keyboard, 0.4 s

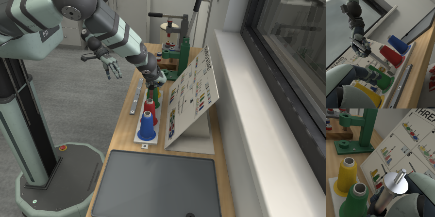R -15 513 790, -34 88 33, 83 12 54, 16, tips 11 25 104, 20 52 104, 5 57 105, -8 34 52. L -200 593 966, 34 87 -36, -61 50 62, 81, tips 13 11 103, 20 -89 104, 5 -89 105, -8 -34 56. Base. Camera 1430, 4 62 78, 100 -7 0

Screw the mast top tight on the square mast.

R> a1 f1 e42 x15 middle 0 -1 0 ring 0 1 -2
